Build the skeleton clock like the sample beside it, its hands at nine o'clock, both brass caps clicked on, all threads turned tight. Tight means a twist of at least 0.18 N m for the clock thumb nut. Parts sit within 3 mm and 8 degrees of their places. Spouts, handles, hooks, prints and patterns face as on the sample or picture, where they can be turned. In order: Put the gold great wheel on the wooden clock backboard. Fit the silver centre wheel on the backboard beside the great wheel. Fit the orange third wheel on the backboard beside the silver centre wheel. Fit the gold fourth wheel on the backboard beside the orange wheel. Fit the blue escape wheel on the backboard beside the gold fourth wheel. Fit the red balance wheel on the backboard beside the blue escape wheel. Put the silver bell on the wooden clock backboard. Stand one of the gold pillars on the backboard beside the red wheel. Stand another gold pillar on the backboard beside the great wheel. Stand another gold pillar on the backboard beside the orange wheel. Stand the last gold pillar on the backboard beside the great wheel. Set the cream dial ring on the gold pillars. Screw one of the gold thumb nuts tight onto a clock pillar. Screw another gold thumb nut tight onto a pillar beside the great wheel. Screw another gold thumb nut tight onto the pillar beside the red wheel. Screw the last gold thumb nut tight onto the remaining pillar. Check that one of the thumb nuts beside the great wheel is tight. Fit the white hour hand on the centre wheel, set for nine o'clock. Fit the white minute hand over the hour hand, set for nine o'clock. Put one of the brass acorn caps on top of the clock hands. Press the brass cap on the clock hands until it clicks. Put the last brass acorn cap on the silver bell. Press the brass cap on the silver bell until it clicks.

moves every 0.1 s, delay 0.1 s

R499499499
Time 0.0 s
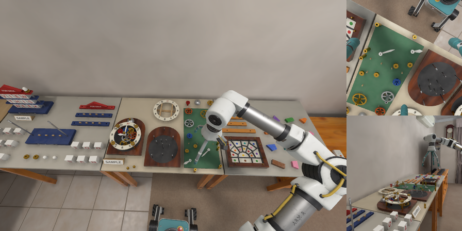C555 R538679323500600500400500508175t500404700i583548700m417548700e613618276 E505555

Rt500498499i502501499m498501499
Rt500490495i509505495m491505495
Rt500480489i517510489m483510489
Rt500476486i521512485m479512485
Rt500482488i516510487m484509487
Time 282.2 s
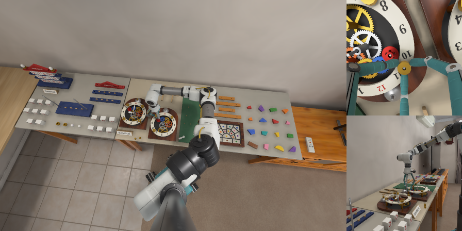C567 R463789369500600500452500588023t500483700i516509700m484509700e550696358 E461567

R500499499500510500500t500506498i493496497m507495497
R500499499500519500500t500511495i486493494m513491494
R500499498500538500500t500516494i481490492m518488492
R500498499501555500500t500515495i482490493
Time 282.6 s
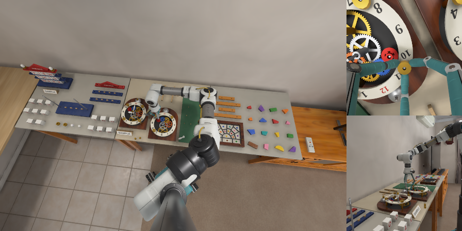C567 R464789369500600500468500595020t500484699i515508699m487509699e550697358 E461567

R499498499501566500500m516488493
R499498499500569500500t500514495
R500498499500570500500m515487493
R500498499500570500500
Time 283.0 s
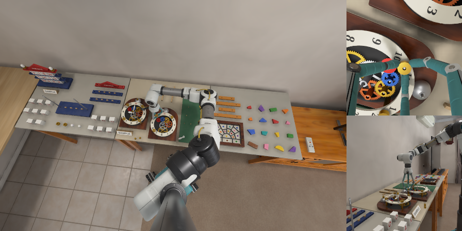C567 R463789369500600500536500593019t500485699i514508699m487510699e550699357 E461567

R500498499501570500500e502514492
R500498499501570500500
R500498498500570500500
R500498499500570500500
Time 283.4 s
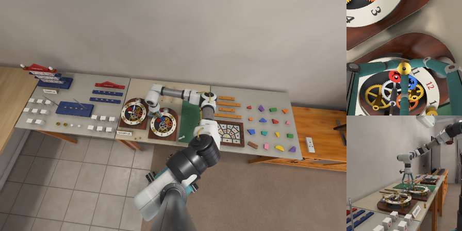C567 R463789369500600500598500522019t500484699i514508699m486509699e551705353 E461567

R500498499500570500500
R500498499501570500500
R500498498501570500500
R500498499500570500500
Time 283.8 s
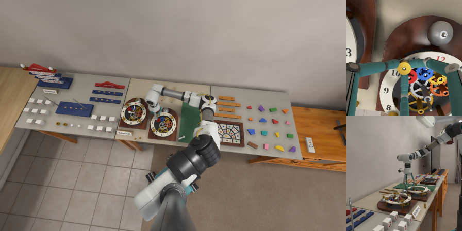C567 R464789369500600500586500449019t500484699i514508699m486509699e551708351 E461567

R499498499500570500500
R500498499500571500500e498517487
R500498499501570499500i485489494m516487493
R500498499500570500500
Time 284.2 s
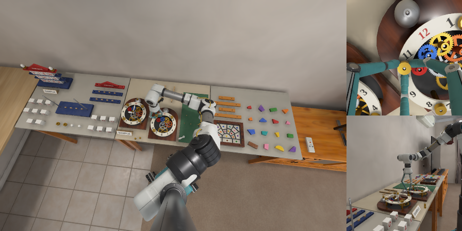C567 R463789369500600500516500401019t500484699i514508699m487509699e550713348 E461567

R500499499500570500500
R500498499500570500500
R500498499501570499500
R500498499501570499500t500512496i486491494m512487494
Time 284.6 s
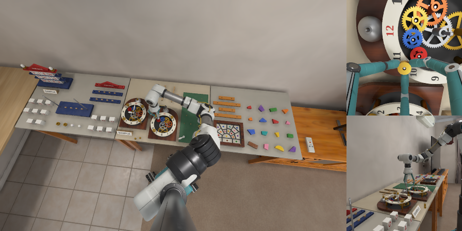C567 R463789369500600500427500432019t500484699i514508699m487509699e548721341 E461567

R500498498501570500500t500511497i487492495m511488495e492522480
R500498498500567500500t500510498i488493496m509489496
R500498498500559500500t500510497
R499498499500551500500i489493496e485524474
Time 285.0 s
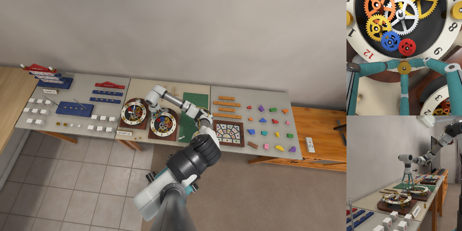C567 R463789369500600500400500501020t500484699i514508699m486508699e546727336 E461567

R499498499501543500500e470537455
R500499498501529500500e471533457
Rt500514496i487493495m511490495
R501499498501504499500t500514495i486491494m514489493
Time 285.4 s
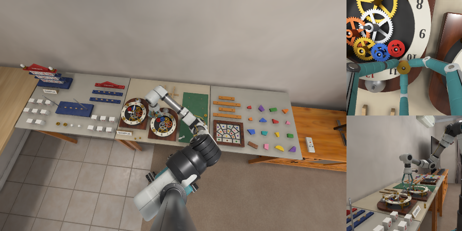C567 R463789369499600500416500555020t500483699i514508699m486508700e537739321 E461567

Rt500515495i485490494m516487493
hold
R500498499t500511497i488492495m512490495
R500498499500497500500t500504499i496497499m504497499
